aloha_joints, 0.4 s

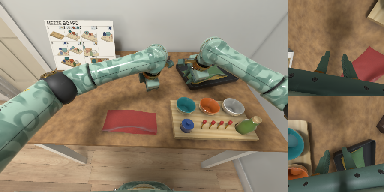R joints 71 40 -63 91 89 -99 -29, 595 -222 126, 33 7 -94, 91 23 34, 32. L joints 80 4 -79 81 90 -117 34, 544 -17 128, 33 7 -94, -92 -21 -33, 32. Torso joints 314. Base. Head 0 52. Camera 151 1 543, 62 0 -78, 0 -100 0
[1.392, 0.073, -1.370, 1.417, 1.569, -2.042, 0.599, 0.29, 1.237, 0.693, -1.097, 1.594, 1.555, -1.723, -0.506, 0.29, 0.314, 0.000, 0.000, 0.000, 0.001, 0.901]

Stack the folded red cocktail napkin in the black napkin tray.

[1.393, 0.068, -1.371, 1.411, 1.569, -2.043, 0.598, 0.29, 1.236, 0.695, -1.095, 1.593, 1.555, -1.720, -0.511, 0.29, 0.314, -0.024, 0.069, -0.003, 0.001, 0.901]
